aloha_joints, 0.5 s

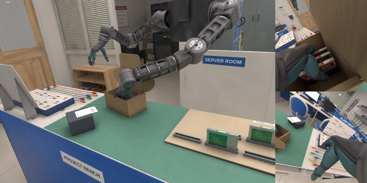R joints 21 60 -13 116 50 -79 29, 532 -365 231, 0 0 -100, 100 0 0, 96, tips 15 -12 123, 21 106 124, 4 106 125, -13 107 122. L joints 58 1 -60 36 89 -73 -64, 572 -36 30, -23 -1 -97, -2 100 -1, 68, tips 15 -7 125, 21 -90 127, 4 -88 126, -13 -89 122. Torso joints 383. Base. Camera 1103 745 465, -57 -74 -36, -76 64 -10
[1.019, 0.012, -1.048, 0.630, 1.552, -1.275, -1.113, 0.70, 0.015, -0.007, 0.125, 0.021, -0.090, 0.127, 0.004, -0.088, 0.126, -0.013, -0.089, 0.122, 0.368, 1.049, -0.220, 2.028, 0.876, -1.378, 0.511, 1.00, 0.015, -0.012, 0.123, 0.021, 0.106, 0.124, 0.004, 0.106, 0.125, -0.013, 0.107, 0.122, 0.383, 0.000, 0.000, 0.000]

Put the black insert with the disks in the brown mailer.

[1.019, 0.012, -1.048, 0.629, 1.551, -1.274, -1.114, 0.81, 0.015, -0.002, 0.125, 0.021, -0.096, 0.127, 0.004, -0.093, 0.126, -0.013, -0.094, 0.122, 0.368, 1.049, -0.220, 2.027, 0.876, -1.377, 0.511, 1.00, 0.015, -0.012, 0.123, 0.021, 0.106, 0.124, 0.004, 0.106, 0.125, -0.013, 0.107, 0.122, 0.383, 0.000, 0.000, 0.000]
